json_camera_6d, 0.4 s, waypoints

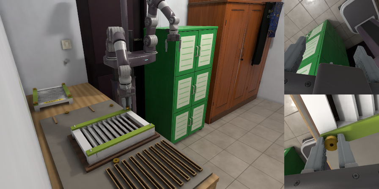R -93 74 1079, 2 92 39, -90 19 -39, 24. L 250 -362 1433, 2 92 39, -99 -5 16, 94. Base. Camera 592, -2 -92 -39
{"right": {"position": [-0.093, 0.074, 1.079], "rotation": [0.430, 0.347, -0.834, -0.903, 0.189, -0.386], "gripper": 0.024}, "left": {"position": [0.250, -0.362, 1.433], "rotation": [-0.165, 0.391, -0.905, -0.986, -0.047, 0.160], "gripper": 0.094}, "base": [0.000, 0.000, 0.000]}

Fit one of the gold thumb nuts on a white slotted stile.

{"right": {"position": [-0.093, 0.076, 1.079], "rotation": [0.427, 0.349, -0.834, -0.904, 0.189, -0.384], "gripper": 0.034}, "left": {"position": [0.250, -0.362, 1.432], "rotation": [-0.165, 0.393, -0.905, -0.986, -0.048, 0.159], "gripper": 0.094}, "base": [0.000, 0.000, 0.000]}
